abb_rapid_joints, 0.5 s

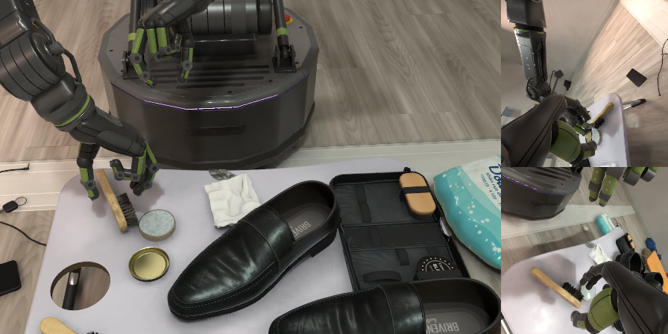R joints 62 18 -79 40 -81 65 75, 572 -143 326, 24 -12 -96, -37 90 -20, 47, tips 15 16 124, 24 78 126, 6 78 125, -10 41 66, -21 39 59. L joints 70 21 -110 112 3 -53 53, 416 -66 414, 47 0 -88, -37 91 -20, 36, tips 15 -21 124, 24 -72 125, 6 -72 125, -10 -40 66, -21 -39 60. Torso joints 20. Camera 1152 13 883, -74 5 -67, 7 100 0
T_ROB_R: MoveAbsJ [62.3,17.9,-78.8,40.2,-81.0,64.9,75.3], vmax, fine, tool0;
T_ROB_R: g_MoveTo 47.0;
T_ROB_R: Set_thumb [15.2,15.9,124.2];
T_ROB_R: Set_index [23.8,78.1,125.6];
T_ROB_R: Set_middle [6.0,77.7,125.3];
T_ROB_R: Set_ring [-10.3,40.7,65.6];
T_ROB_R: Set_little [-21.2,39.2,59.3];
T_ROB_L: MoveAbsJ [69.6,20.5,-110.2,111.6,3.1,-53.3,53.1], vmax, fine, tool0;
T_ROB_L: g_MoveTo 35.9;
T_ROB_L: Set_thumb [15.1,-21.3,124.1];
T_ROB_L: Set_index [23.9,-72.3,125.1];
T_ROB_L: Set_middle [6.3,-72.1,125.0];
T_ROB_L: Set_ring [-10.0,-40.1,66.1];
T_ROB_L: Set_little [-21.0,-39.2,59.6];
Set_torso [20.0];

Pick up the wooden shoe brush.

T_ROB_R: MoveAbsJ [59.8,14.9,-78.2,33.4,-80.3,63.1,70.2], vmax, fine, tool0;
T_ROB_R: g_MoveTo 47.2;
T_ROB_R: Set_thumb [15.3,15.6,124.3];
T_ROB_R: Set_index [23.8,78.2,125.6];
T_ROB_R: Set_middle [6.1,77.3,125.3];
T_ROB_R: Set_little [-21.1,39.3,58.7];
T_ROB_L: MoveAbsJ [69.6,20.6,-110.2,111.5,3.1,-53.3,53.1], vmax, fine, tool0;
T_ROB_L: Set_thumb [15.0,-21.3,124.1];
T_ROB_L: Set_index [23.7,-72.1,124.8];
T_ROB_L: Set_middle [6.2,-72.7,124.8];
T_ROB_L: Set_ring [-10.0,-40.1,66.2];
T_ROB_L: Set_little [-20.6,-39.3,59.6];
